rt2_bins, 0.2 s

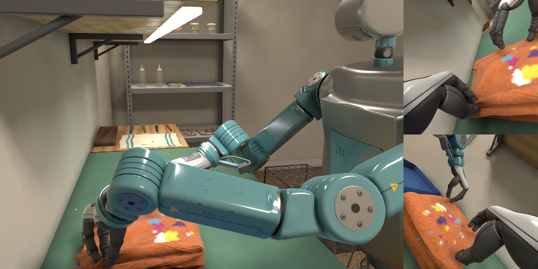R 594 -19 82, 40 11 -91, 87 25 42, 60, tips 15 10 125, 21 84 125, 4 84 125. L 716 135 72, 8 -11 -99, -59 80 -13, 4, tips 16 -35 125, 21 -53 126, 4 -55 125. Base. Camera 643 661 414, -18 -95 -24, -98 18 0

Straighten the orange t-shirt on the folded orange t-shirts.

0 128 128 128 128 128 128 93 128 128 127 128 128 128 128 128 128 128 127 128 128 128 128 255 128 126 128 128 129 128 128 130 128 128 128 128
